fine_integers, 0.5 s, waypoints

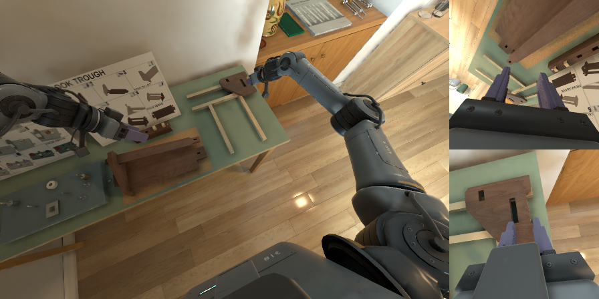R 732 -406 85, 60 1 -80, 0 -100 -1, 33. L 541 157 243, -1 -41 -91, 84 50 -23, 50. Base. Camera 211 -22 703, 33 -14 -93, -39 -92 0
73208,-40633,8504,-29738,-2,-9914,3254,54093,15729,24285,13783,25419,-5568,4984,0,0,0

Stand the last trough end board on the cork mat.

78080,-40485,2915,-29737,-28,-10031,3254,54094,15744,24289,13782,25420,-5567,4984,0,-14,0
